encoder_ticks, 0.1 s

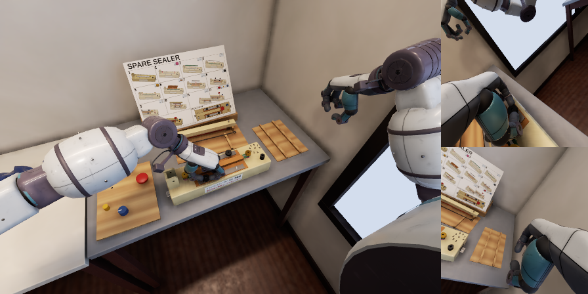R joints 10 43 38 129 46 -100 14, 471 -557 1081, 0 -1 -100, 97 -25 1, 10, tips 24 37 133, 26 80 136, 9 55 92. L joints 79 24 -85 99 89 -58 -42, 532 -146 886, 0 -1 -100, 33 94 -1, 7, tips 25 -39 133, 26 -76 135, 9 -56 79. Torso joints 524. Base. Head -24 48. Camera 153 -31 1497, 61 -27 -75, -41 -91 0
2161,2536,2480,3517,2574,911,2213,10,24,37,133,26,80,136,9,55,92,2951,2324,1086,3179,3063,1386,1569,7,25,-39,133,26,-76,135,9,-56,79,524,0,0,2048,1775,2599

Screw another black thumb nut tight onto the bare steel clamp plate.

2161,2536,2480,3516,2573,912,2212,10,24,37,133,26,80,136,9,55,92,2951,2323,1087,3178,3065,1385,1567,0,27,-62,120,31,-53,121,9,-56,78,524,0,0,2048,1775,2599
